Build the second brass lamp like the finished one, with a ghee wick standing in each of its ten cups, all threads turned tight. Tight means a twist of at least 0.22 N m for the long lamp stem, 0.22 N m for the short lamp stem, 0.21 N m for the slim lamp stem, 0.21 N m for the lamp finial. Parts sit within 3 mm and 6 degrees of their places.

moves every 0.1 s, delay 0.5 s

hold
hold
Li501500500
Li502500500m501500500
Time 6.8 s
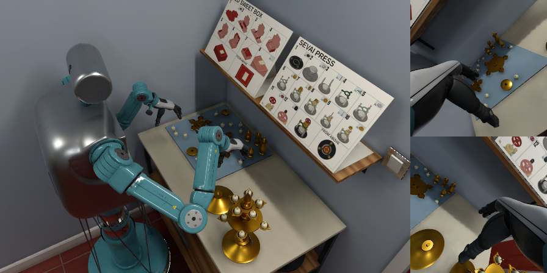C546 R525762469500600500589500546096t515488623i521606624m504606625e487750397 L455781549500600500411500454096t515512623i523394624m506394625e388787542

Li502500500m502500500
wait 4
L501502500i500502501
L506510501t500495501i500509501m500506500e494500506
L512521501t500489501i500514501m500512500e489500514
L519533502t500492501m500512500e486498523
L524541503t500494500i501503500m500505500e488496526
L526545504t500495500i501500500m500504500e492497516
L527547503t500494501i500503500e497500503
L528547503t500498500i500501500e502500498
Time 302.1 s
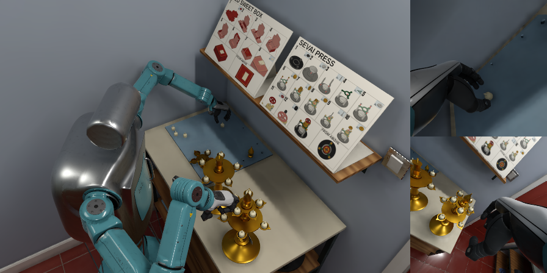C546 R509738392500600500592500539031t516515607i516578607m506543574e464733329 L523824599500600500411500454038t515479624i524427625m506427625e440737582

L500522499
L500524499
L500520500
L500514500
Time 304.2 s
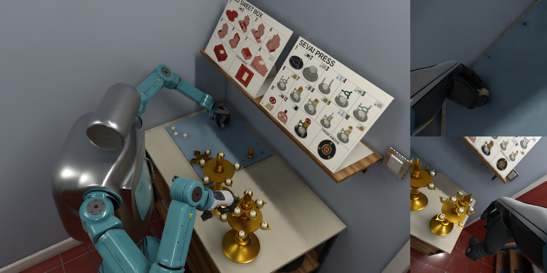C546 R509738392500600500592500539031t516515607i516578607m506543574e464733329 L524835600500600500411500454016t515469625i524438626m506438626e447741579

L501491498i499504499
L503482495500501500500
L506476484500505500500
L511475471500509500500
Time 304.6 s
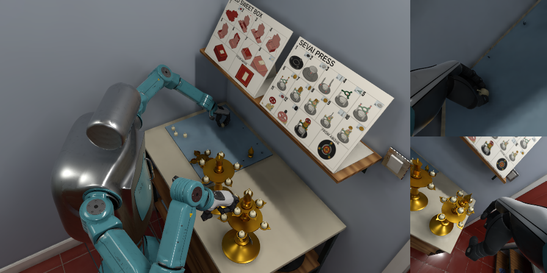C546 R509738392500600500592500539031t516515607i516578607m506543574e464733329 L524836600500600500411500454015t515468624i524438625m506439625e447741579

L514478463500511500500
L516482461499512500500
L514486465499511500500
L512489471500509500500
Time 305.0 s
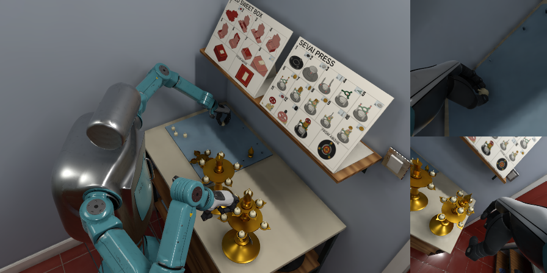C546 R509738392500600500592500539031t516515607i516578607m506543574e464733329 L525829597500600500410500457014t515468624i524438626m506439625e444738581

L508493478500507500500
L506495485500505500500
L503497493
hold
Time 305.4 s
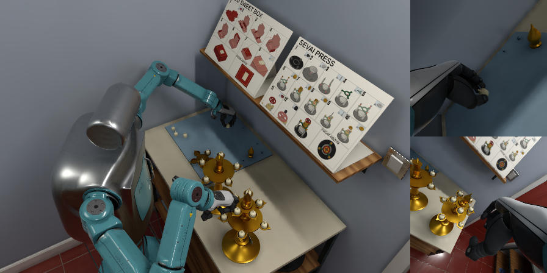C546 R509738392500600500592500539031t516515607i516578607m506543574e464733329 L531821581500600500404500472014t515468624i524438626m506439625e444737581

L500500500499500500500
hold
hold
hold
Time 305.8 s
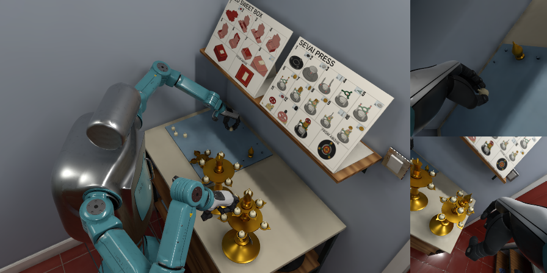C546 R509738392500600500592500539031t516515607i516578607m506543574e464733329 L533819575500600501402500479014t515468624i524438626m506439625e446736580

B500496503
B498486511
B496472523
B494459534
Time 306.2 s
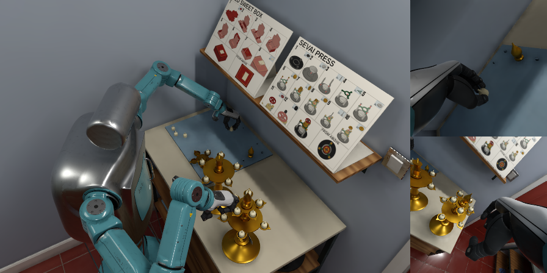C546 R509738392500600500592500539031t516515607i516578607m506543574e464733329 L533819575500600500402500479014t515468624i524438626m506439625e446736580

B494450541
B493445546
B493443547
B494445545
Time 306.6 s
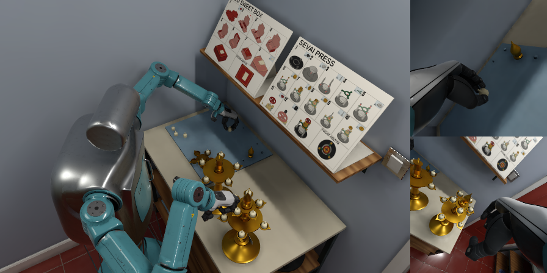C546 R510738391500600499591500542031t516515607i516578607m506543574e467733325 L528819574500600499403500476014t515468624i524438626m506439625e440736576

B494452540
B495462532
B497475521
B499489510
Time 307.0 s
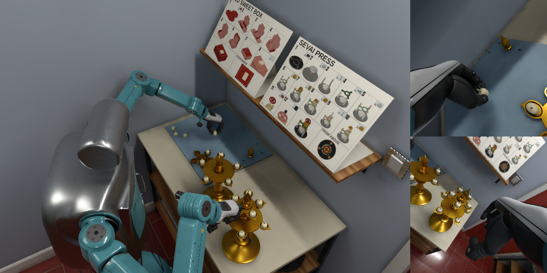C546 R513738381500600500584500554031t516515607i516578607m506543574e480733311 L506819565500600500407500463014t515468624i524438626m506439625e419736555

hold
hold
hold
hold
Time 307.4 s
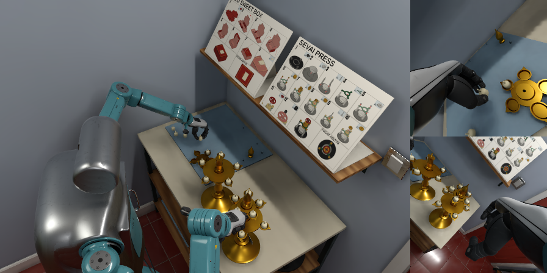C546 R517738374500600500578500563031t516515607i516578607m506543574e491733301 L490818556501600500412501453014t515468624i524438626m506439625e405736538

hold
hold
L505502493
L511504485500500499500
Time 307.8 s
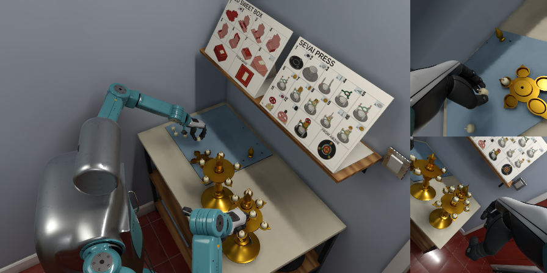C546 R517738375500600500578500563031t516515607i516578607m506543574e491733302 L490819557500600500412500453014t515468624i524438626m506439625e405736538

L517507477
L521509471501500499500
L523510468501501498500
L523511468
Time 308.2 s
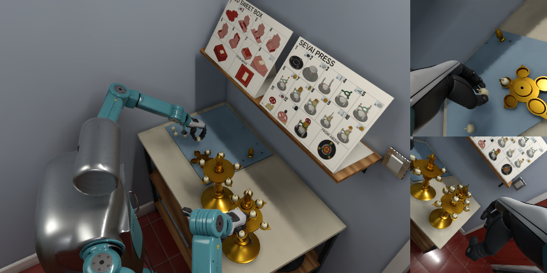C546 R517738375500600500578500563031t516515607i516578607m506543574e491733301 L491819556500600500412500453014t515468624i524438626m506439625e405737538

L519513473500500498500
L515513479
L509513488
L504511495
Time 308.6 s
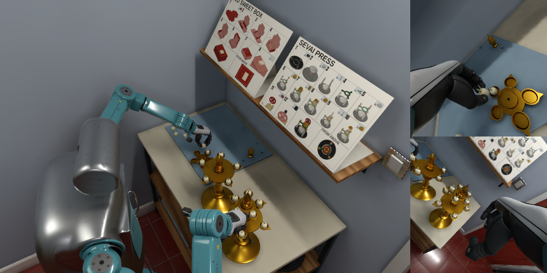C546 R517738375500600500578500563031t516515607i516578607m506543574e491733301 L499822544502600501411502454014t515468624i524438626m506439625e413739537

Lt500494499i499505498
L500502499
hold
hold
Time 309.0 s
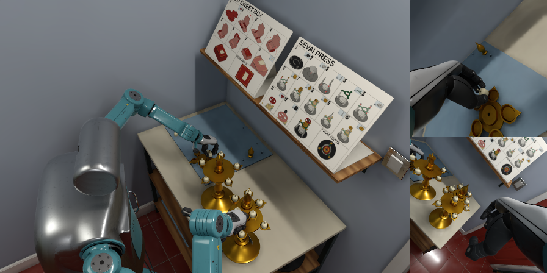C546 R517738375500600500578500563031t516515607i516578607m506543574e491733301 L506828535504600501412504454014t515468624i524438626m506439625e420743535

Lt501492498
L500502501500500501500t501494498i500503499m500502499
L502505501500500504500t501495499
L503507501500500505500i499502500m500501500e512498497
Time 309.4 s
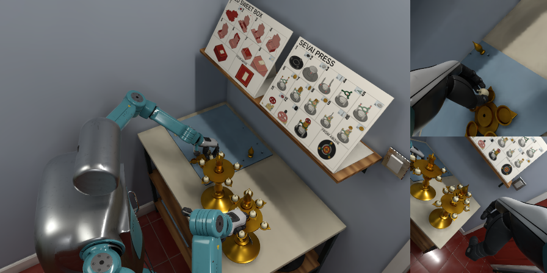C546 R517738375500600500578500563031t516515607i516578607m506543574e491733301 L506830535504600501412504454015t515469625i524439625m506439625e421744535

L502508501t501496499i499502500e511498497
L501507501500500502500e506501498
L500506500e504503498
L500505500t501497499
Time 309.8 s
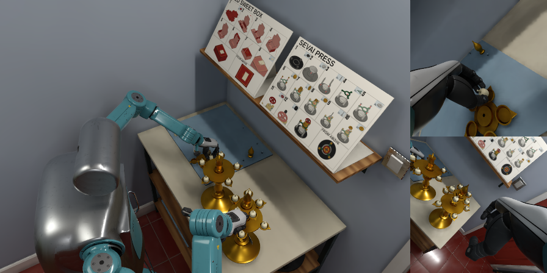C546 R517738375500600500578500563031t516515607i516578607m506543574e491733301 L506831535502600501411502454015t515469624i524439625m506439625e422744534

hold
hold
Li500502499
hold
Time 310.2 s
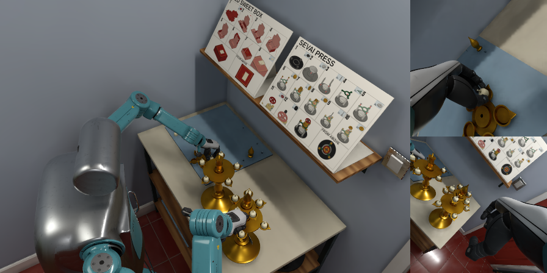C546 R517738375500600500578500563031t516515607i516578607m506543574e491733301 L506834535498600500411498454015t515469624i524438626m506438626e426745533

Lt500498500m500501500
Lt500499500i500501500
L500499500t500501500i500499500m500499500
Lt500501500m500498500
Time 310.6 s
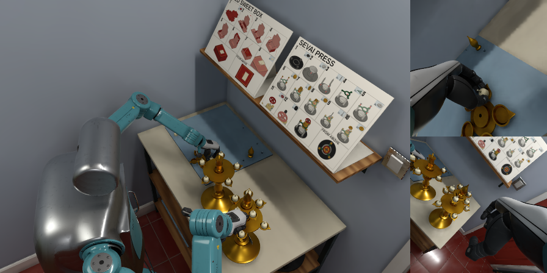C546 R517738375500600500578500563031t516515607i516578607m506543574e491733301 L507834535498600500411499454015t515469624i524439625m506439625e426745533

L500498500t500502500i500498500m500497500
L500489500t500503500i500497500m500497500
L498478502t500506500i500493500m500494500
L488474512500497500500t500508500i500490500m500491500
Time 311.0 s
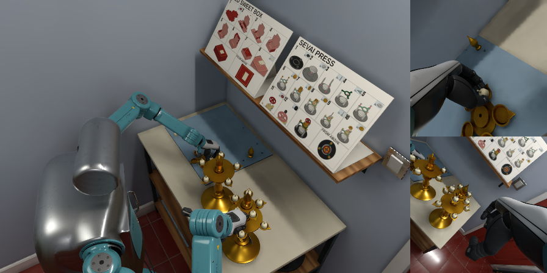C546 R517738375500600500578500563031t516515607i516578607m506543574e491733301 L507834535498600501411498454017t515470625i524438625m506439626e426745533

L476476523500493500500
L467486532499490500500i500496500
L463496537499488499500
L461501539500488499500
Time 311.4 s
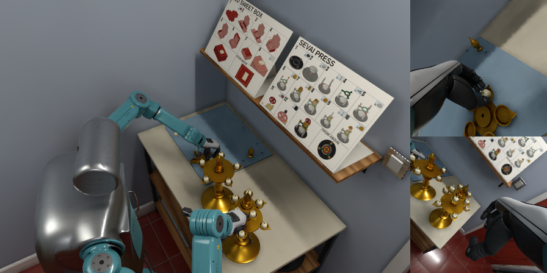C546 R517738375500600500578500563031t516515607i516578607m506543574e491733301 L506829536498600501411499454024t515473625i524434625m506434626e424743534

L461501539500488500500
L461502539500487500500
L461502539500487500500
L461502539501488500500
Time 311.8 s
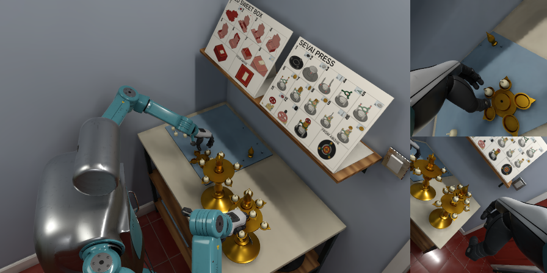C546 R517738375500600500578500563031t516515607i516578607m506543574e491733301 L494823548499600500419499442038t515479625i524427625m506427626e410739537

L461502539501488500500
L465501535500489500500
L470501529500491500500
L479501521500494500500
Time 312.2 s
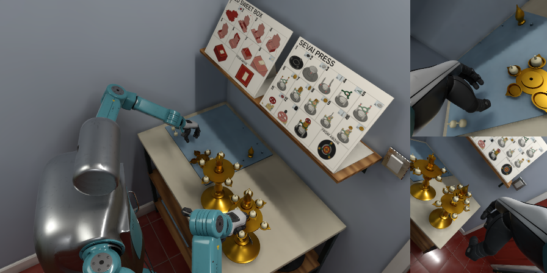C546 R517738375500600500578500563031t516515607i516578607m506543574e491733301 L477824565500600499431499428038t515479625i524427625m506427626e399737538

L486500514500496500500
L493500507500497500500
hold
L500500501
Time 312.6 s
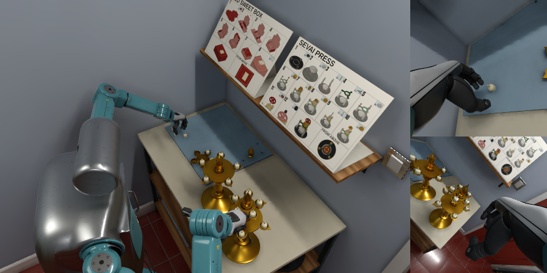C546 R517738375500600500578500563031t516515607i516578607m506543574e491733301 L462824580500600500443500418038t515479625i524427625m506427626e392736537

hold
L500500500
L500506500
L501517500
